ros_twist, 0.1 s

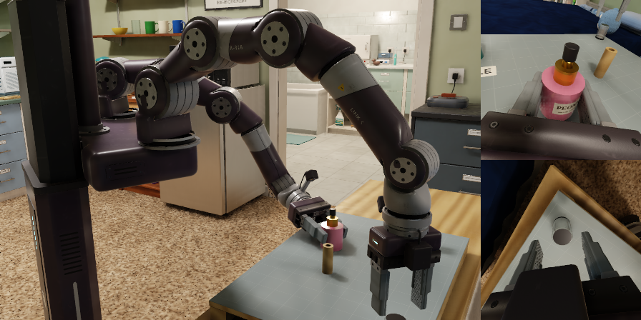R 250 -651 782, 0 1 -100, -96 29 0, 59. L 407 -318 734, -3 -97 -24, -100 4 -1, 50. Base. Camera -282 -1084 1189, 48 84 -26, 86 -50 -2

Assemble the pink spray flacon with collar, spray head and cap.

right_twist: {linear: {x: 0.000, y: 0.000, z: 0.000}, angular: {x: 0.00, y: 0.00, z: 0.00}}
right_gripper: {position: 0.059}
left_twist: {linear: {x: 0.000, y: 0.000, z: 0.000}, angular: {x: 0.00, y: 0.00, z: 0.00}}
left_gripper: {position: 0.042}
cmd_vel: {linear: {x: 0.000, y: 0.000}, angular: {z: 0.00}}
